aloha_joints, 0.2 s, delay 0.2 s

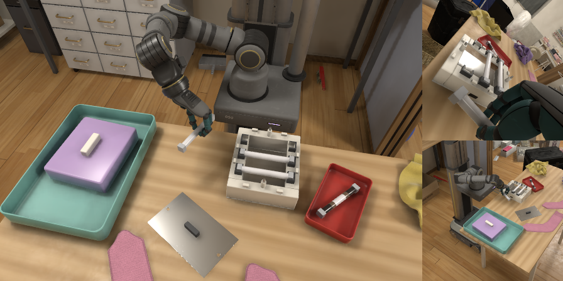R joints 87 72 108 100 -41 80 -50, 423 -81 119, 0 -2 -100, 36 93 -2, 11, tips 13 28 105, 18 51 105, 4 51 105. Torso joints 408. Base. Camera 941 77 689, -64 -16 -75, -23 97 -1
[1.525, 1.252, 1.892, 1.741, -0.717, 1.402, -0.870, 0.14, 0.013, 0.028, 0.105, 0.018, 0.051, 0.105, 0.004, 0.051, 0.105, 0.408, 0.000, 0.000, 0.000]

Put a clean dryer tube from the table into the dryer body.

[1.660, 1.079, 1.985, 2.014, -0.746, 1.114, -0.378, 0.00, 0.013, 0.038, 0.103, 0.018, 0.046, 0.103, 0.004, 0.047, 0.104, 0.407, 0.000, 0.000, 0.000]
